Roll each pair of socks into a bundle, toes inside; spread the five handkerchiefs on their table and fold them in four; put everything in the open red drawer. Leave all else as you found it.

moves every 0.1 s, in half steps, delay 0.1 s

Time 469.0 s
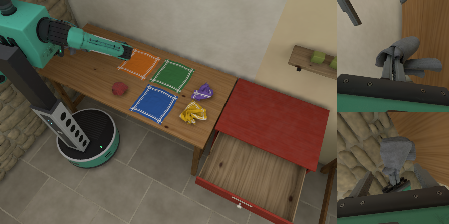C559 R312846621422541547518587454090e419789537 L290854625560527576479596482004e201815513

L499498498441474425500
L499498498440474423500
L499498498440474423500
L499498498440474423500
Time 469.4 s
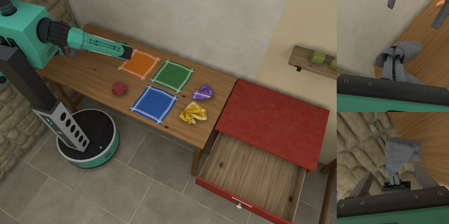C559 R312846621422541547518587454090e419789537 L290854625560527576532578447004e203815511

L499498498441474425500
L498498496439474425500
L498498496439474425500
L499498498440472423500e535498480
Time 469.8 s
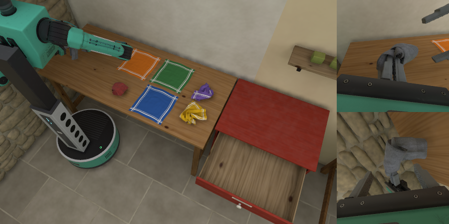C559 R312846621422541547518587454090e419789537 L289853625560528575577508436004e206815509

L499498498440472423500
L497498499441474425500e557496471
L497498499441474425500
L497498499441474425500
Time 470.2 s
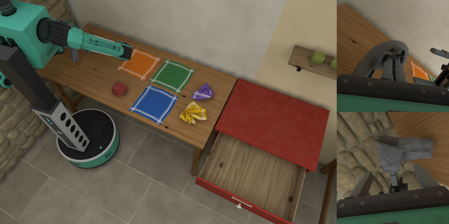C559 R312846621422541547518587454090e419789537 L289853625559528576572439466004e216814504

L499500498441472425500e553492482
L499500498441472425500e525496492
L496500497440474423500e503500501
L495498498440474423500e498502501
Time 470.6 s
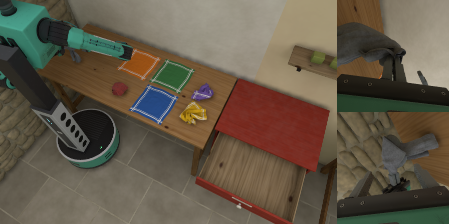C559 R312846621421541547518587454090e419789537 L290853625559528576527405514004e227812499

L497498499438474424500e498502501
L499498498440474423500e497502504
L499498498440472423500e499500503
L497500499438472424500e504500500
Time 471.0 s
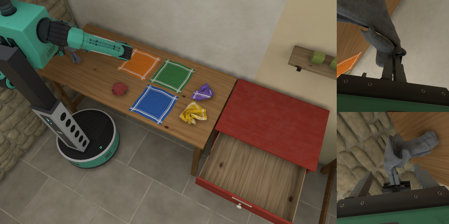C559 R312846621422541547518587454090e419789538 L290853625559528576466423554004e227812499

L497498499440474423500e499500503
L499498498440474423500e499500503
L499500498440474423500e498502501
L497500499440472423500e503502501
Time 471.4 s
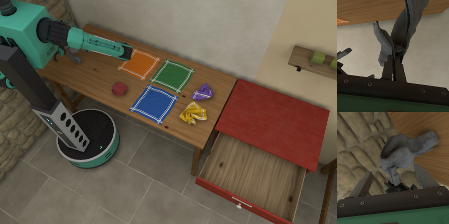C559 R312846621422541547518587454090e419789537 L290853625560528575425485565004e227812499

L497498499438472424500e500500500
L499498498438474424500e500500500
L499498498443476428500e506500499
L497498499466484455500
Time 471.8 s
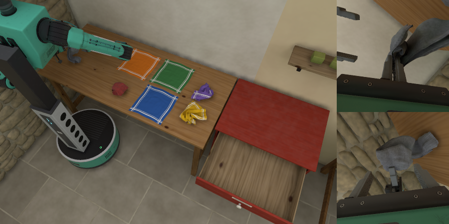C559 R312846621422541547518587454090e419789537 L290854625560528575426554539004e227812500

hold
L498500496498498496500
hold
L499498498500500500500
